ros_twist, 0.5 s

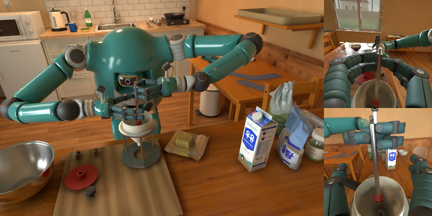R 422 -10 254, 6 100 0, 100 -6 -1, 126, tips 0 -74 146, 12 73 147, -12 73 147. L 419 -22 309, -3 -100 -1, -100 3 1, 4, tips 0 13 129, 12 -8 130, -12 -8 130. Base. Camera 1076 -58 609, -85 17 -50, 21 98 -3

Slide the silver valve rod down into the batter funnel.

right_twist: {linear: {x: 0.000, y: -0.062, z: -0.005}, angular: {x: -0.11, y: -0.07, z: 0.00}}
right_gripper: {position: 0.099}
right_thumb: {thumb_x: 0.000, thumb_y: 0.031, thumb_z: -0.002}
right_index: {index_x: 0.000, index_y: -0.038, index_z: -0.001}
right_middle: {middle_x: 0.000, middle_y: -0.037, middle_z: -0.002}
left_twist: {linear: {x: 0.000, y: 0.000, z: 0.000}, angular: {x: 0.00, y: 0.00, z: 0.00}}
left_gripper: {position: 0.000}
left_thumb: {thumb_x: 0.000, thumb_y: 0.000, thumb_z: 0.000}
left_index: {index_x: 0.000, index_y: 0.000, index_z: 0.000}
left_middle: {middle_x: 0.000, middle_y: 0.000, middle_z: 0.000}
cmd_vel: {linear: {x: 0.000, y: 0.000}, angular: {z: 0.000}}
